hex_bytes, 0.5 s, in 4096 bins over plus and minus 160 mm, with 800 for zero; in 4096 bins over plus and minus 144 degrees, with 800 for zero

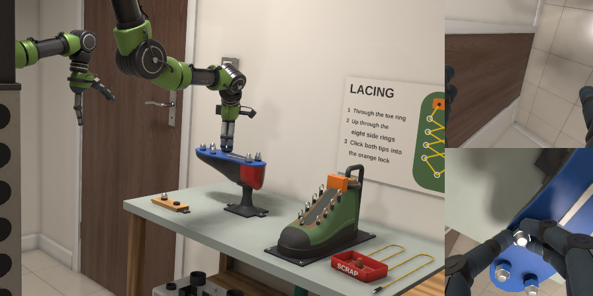R 38 327 1722, -1 100 1, -11 1 -99, 8, tips 0 -13 145, 12 10 146, -12 14 147. L -423 250 1855, 33 85 42, -53 53 -66, 126, tips 0 75 145, 12 -74 147, -12 -74 147. Base. Camera 1287, 1 19 98, 100 -6 0

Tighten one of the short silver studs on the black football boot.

7EE80D7F07FC8057CEEE280079F81E80081E80680086C81E800800800800800800000800800800800800800800800800800800800
